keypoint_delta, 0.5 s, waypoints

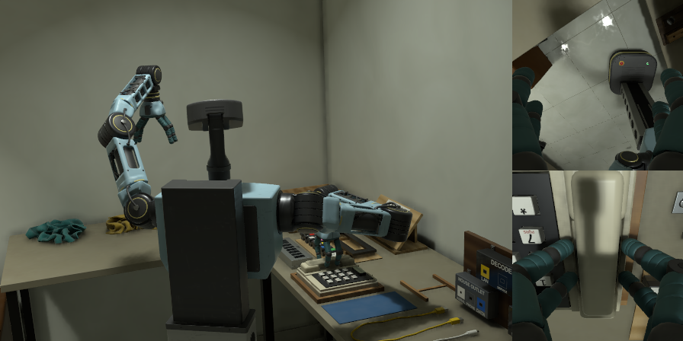R 197 775 1988, 0 100 0, -31 0 95, 42, tips 18 -29 130, 19 29 131, -19 29 131, -19 -29 131. L -370 366 2154, 0 100 0, 98 0 -22, 112, tips 19 66 131, 19 -66 131, -19 -66 131, -19 66 131. Base. Camera 836, -1 22 97, 100 6 0

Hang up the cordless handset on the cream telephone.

R501482500501501494498501505t500497501i500503500m500503500r500497500 L500500500 B500500500
